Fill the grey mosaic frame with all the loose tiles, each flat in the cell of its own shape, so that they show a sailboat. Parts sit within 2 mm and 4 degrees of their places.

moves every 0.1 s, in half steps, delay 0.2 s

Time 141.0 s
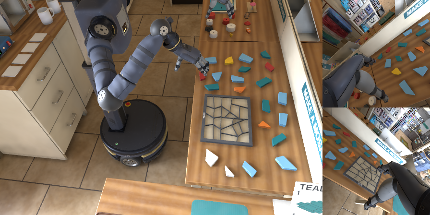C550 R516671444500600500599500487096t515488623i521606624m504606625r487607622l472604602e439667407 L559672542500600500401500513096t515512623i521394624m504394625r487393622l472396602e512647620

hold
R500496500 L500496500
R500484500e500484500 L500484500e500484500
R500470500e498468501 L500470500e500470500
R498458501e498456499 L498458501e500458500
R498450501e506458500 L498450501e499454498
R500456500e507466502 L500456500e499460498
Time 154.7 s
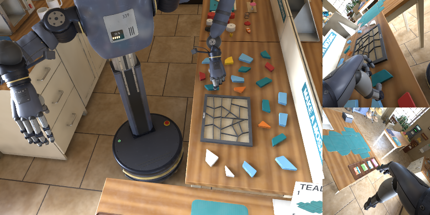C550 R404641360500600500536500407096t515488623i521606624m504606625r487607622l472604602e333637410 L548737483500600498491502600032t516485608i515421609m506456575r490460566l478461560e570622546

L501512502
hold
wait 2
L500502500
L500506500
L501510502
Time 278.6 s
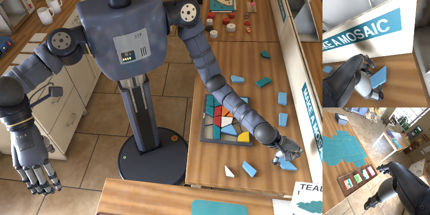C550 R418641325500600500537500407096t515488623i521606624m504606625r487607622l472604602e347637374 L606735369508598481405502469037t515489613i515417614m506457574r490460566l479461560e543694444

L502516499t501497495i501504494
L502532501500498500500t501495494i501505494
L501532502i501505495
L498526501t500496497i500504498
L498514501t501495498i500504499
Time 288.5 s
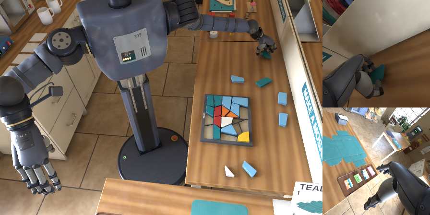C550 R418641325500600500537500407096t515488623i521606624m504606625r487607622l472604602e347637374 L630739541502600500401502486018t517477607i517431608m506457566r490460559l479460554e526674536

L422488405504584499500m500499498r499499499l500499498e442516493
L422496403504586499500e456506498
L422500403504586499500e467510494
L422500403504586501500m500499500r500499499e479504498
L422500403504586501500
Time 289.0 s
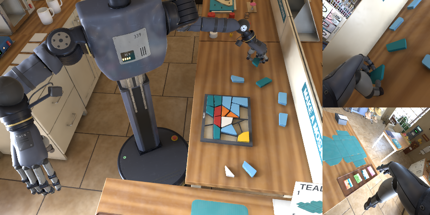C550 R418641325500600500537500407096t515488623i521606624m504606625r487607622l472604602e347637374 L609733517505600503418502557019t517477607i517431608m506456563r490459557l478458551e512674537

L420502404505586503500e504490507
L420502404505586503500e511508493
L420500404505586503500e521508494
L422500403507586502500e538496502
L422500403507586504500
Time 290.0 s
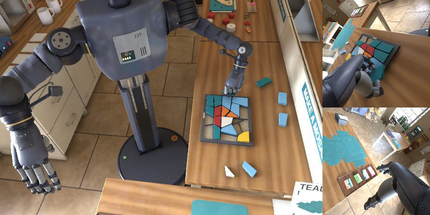C550 R418641325500600500537500407096t515488623i521606624m504606625r487607622l472604602e347637374 L565734464510599506562490578019t517477607i517431608m506455563r490458556l478458551e525673536

L422500403510584506500e614532400
L425502409509582504500e600536379
L429502416511576503500e571542365
L446504432509560502500e547532383
L467506455505540503500e527520418
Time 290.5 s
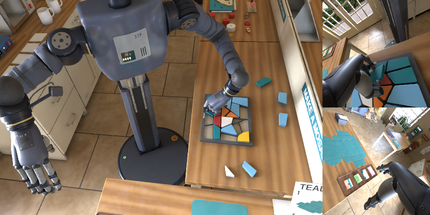C550 R418641325500600500537500407096t515488623i521606624m504606625r487607622l472604602e347637374 L544734438511599507599488509019t517477607i517431608m506455563r490458556l478458551e554680514

L484506479502520501500e509510458
L494502493
hold
hold
L500508500499500502500
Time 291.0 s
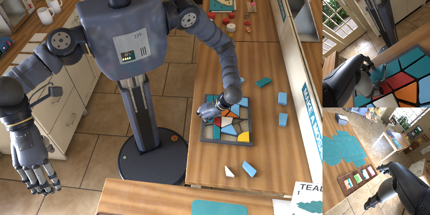C550 R418641325500600500537500407096t515488623i521606624m504606625r487607622l472604602e347636374 L537735430513599508598489483019t517477607i517431608m506455563r490458556l478458551e560685495

L498516501
L498516501
L500514500
L498508499
L497502497
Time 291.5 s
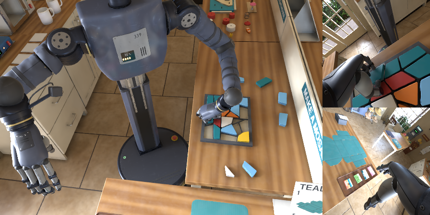C550 R418641325500600500537500407096t515488623i521606624m504606625r487607622l472604602e347637374 L537738430511599507598490483019t517477607i517431608m506455563r490458556l478458551e560686496

hold
hold
L500500500
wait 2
L500496500t500497499i501504499
L500492500t501500500i500501500
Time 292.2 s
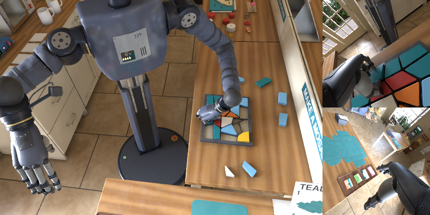C550 R418641325500600500537500407096t515488623i521606624m504606625r487607622l472604602e347637374 L536739429511599507598490483019t517477607i517431608m506455563r490458556l478458551e559686495

L500490500t500502500i500499500
L500488500t499503500i499497499
L500484500t499504500i500496499
L503482503t499507502i499491501m500501503r500501502l500501501e517488502
L516484512498488501500t498508504i498490505m500501507r500503503l501503503e518476522
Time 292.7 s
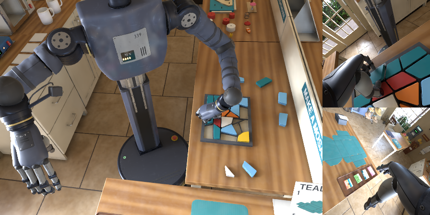C550 R418641325500600500537500407096t515488623i521606624m504606625r487607622l472604602e347637374 L536737429512599507598490483023t517480607i517429607m506455563r490458556l478458551e560686495

L534486524496474501500i498493505m500502507r500501506l501502505e509468549
L563490547494452500500t499503503m500500506r500500504e496452592
L587494567490432501500m500500504r500501503l500500502e475444621
L602496576489422499500m500500503r500500502l500500502e446452621
L607498579489420499500m500500502r500500502e424472600
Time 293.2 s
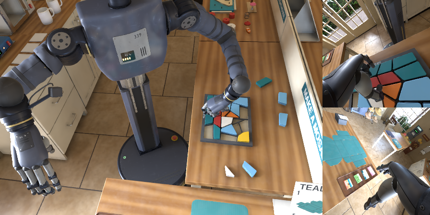C550 R418641324500600500537500407096t515488623i521606624m504606625r487607622l472604602e347636374 L544733435510599507599490504035t515488611i515418612m506457571r490460561l479461555e562678507

L607500579491420498500r500500502l500500502
L607502579492418500500r500500502l500500502
L607502579492418500500r500500502
L607504581494418502500
L605504579494418502500l501500501
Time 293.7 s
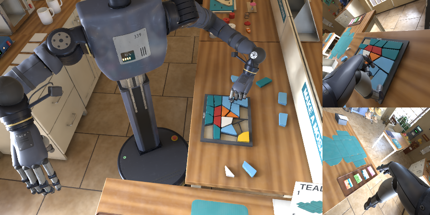C550 R418641325500600500537500407096t515488623i521606624m504606625r487607622l472604602e347637374 L576732458505600502562495578036t515488612i515418613m506456574r490460565l478461558e543671532

L604504577494418502500
L604506577495418504500
L601510574495420505500
L578516557497438503500
L547520535498462501500
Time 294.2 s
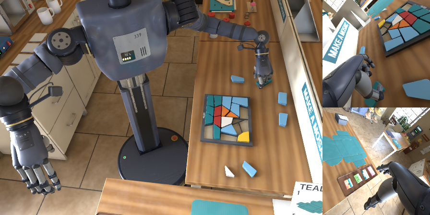C550 R418641325500600500537500407096t515488623i521606624m504606625r487607622l472604602e347637374 L606732480501600499489501599036t515488612i515418613m506456574r490460566l479461559e533674534

L521516515500480500500
hold
hold
hold
hold
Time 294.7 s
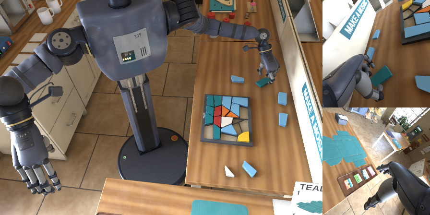C550 R418641325500600500537500407096t515488623i521606624m504606625r487607622l472604602e347637374 L615735487501600498463502593036t515488612i515418613m506456574r490460566l479461559e534676532

hold
hold
L501500498
hold
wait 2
L500516500t501495495i501505495
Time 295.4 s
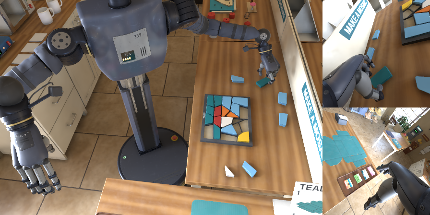C550 R418641325500600500537500407096t515488623i521606624m504606625r487607622l472604602e347637374 L615735487501600498464502593036t515488612i515418613m506456574r490460566l479461559e534676531

L501530502
L501530502i501504496
L500522500t501496498i501503499
L498512499t501495499i501505500
L498504501t501495500
